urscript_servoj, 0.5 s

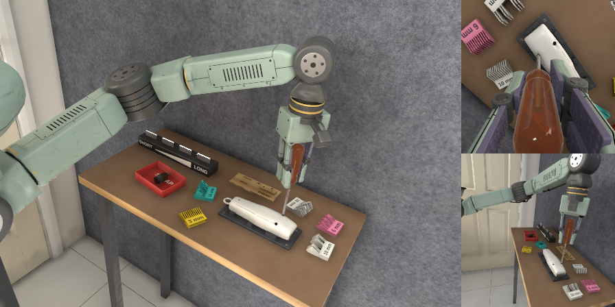R joints 24 107 76 69 77 108 53, 516 -511 955, -2 -1 -100, -50 87 0, 25. Torso joints 542. Camera -137 -468 1406, 83 12 -55, 20 -98 9
servoj([0.4138, 1.8743, 1.3265, 1.1986, 1.3476, 1.8847, 0.9274])
rq_move(203)
set_torso([0.542])

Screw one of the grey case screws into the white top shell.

servoj([0.4314, 1.8810, 1.3603, 1.1738, 1.3297, 1.8900, 2.1795])
rq_move(222)
